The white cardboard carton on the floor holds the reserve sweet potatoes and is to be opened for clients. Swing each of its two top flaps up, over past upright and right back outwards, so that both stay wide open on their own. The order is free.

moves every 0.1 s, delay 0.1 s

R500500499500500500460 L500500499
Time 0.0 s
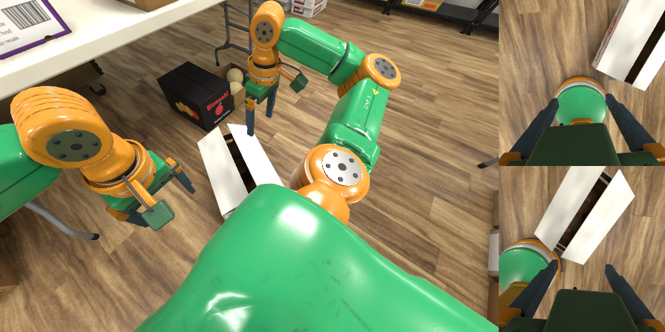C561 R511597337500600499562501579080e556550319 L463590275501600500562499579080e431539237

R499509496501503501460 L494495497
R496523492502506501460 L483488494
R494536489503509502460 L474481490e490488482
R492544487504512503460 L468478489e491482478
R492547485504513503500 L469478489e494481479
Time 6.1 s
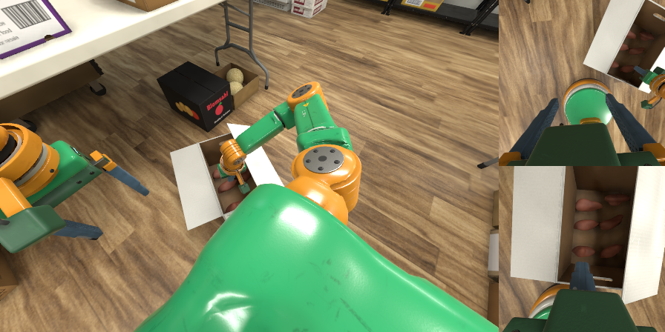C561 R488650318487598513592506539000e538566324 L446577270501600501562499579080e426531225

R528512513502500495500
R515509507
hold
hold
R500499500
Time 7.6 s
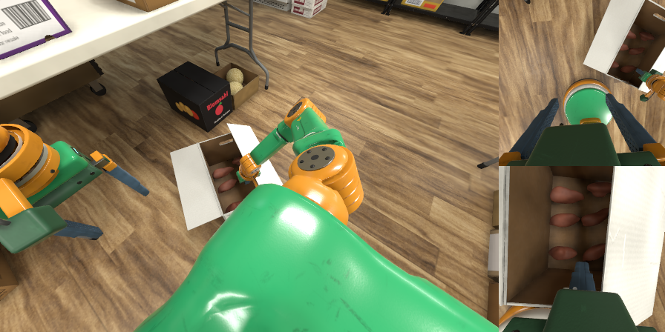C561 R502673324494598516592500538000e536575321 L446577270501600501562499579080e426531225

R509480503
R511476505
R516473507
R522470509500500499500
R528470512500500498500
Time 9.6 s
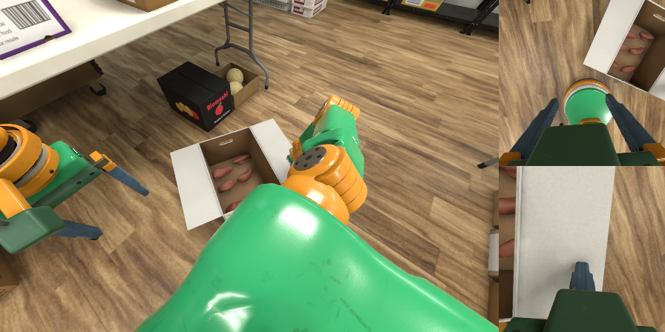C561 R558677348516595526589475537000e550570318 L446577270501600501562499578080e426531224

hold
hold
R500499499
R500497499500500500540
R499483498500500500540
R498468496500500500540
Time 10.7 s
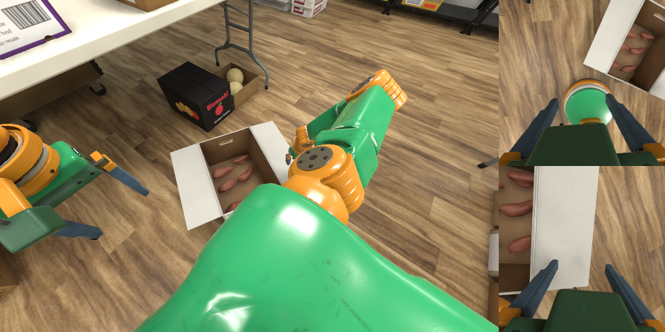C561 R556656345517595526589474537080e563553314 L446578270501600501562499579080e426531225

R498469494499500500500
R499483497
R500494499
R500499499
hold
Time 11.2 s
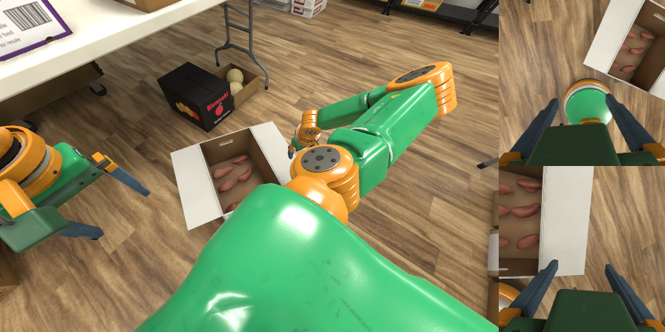C561 R555642343517595526589474537080e570547306 L446578270501600501562499579080e426531225

hold
hold
hold
hold
hold
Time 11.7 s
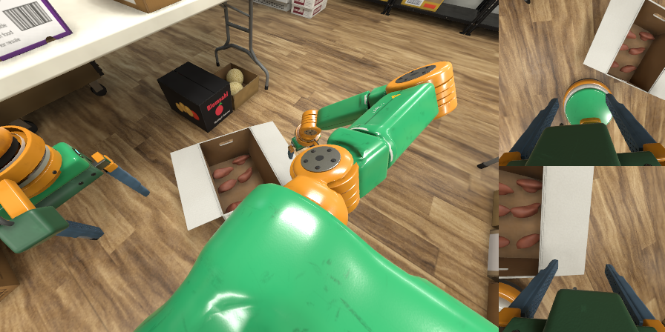C561 R555642343517595526589474537080e570547306 L446578270501600501562499579080e426531225

hold
hold
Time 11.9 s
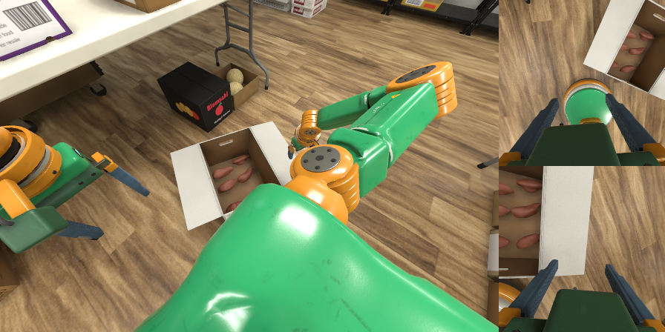C561 R555642343517595526589474537080e570547306 L446578270501600501562499579080e426531225

hold
hold
hold
hold
hold
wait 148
done
